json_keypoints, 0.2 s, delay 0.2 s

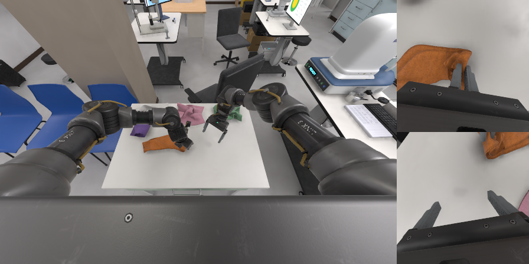R 535 -84 855, -38 33 -86, 64 77 1, 108. L 478 74 845, 20 -9 -98, -62 -78 -6, 8. Base. Camera 120 -1 1554, 53 0 -85, 0 -100 0
{"right": {"points": [581.3, -123.8, 958.5, 494.1, -133.6, 854.4, 576.6, -35.2, 855.3]}, "left": {"points": [454.3, 84.7, 962.6, 469.2, 63.2, 844.7, 486.8, 85.3, 846.2]}, "base": [0.0, 0.0, 0.000]}

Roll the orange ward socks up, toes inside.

{"right": {"points": [581.1, -123.4, 958.5, 494.0, -133.3, 854.4, 576.4, -34.9, 855.2]}, "left": {"points": [478.2, 122.3, 972.0, 479.7, 77.8, 859.7, 496.3, 100.1, 854.7]}, "base": [0.1, 0.0, 0.000]}
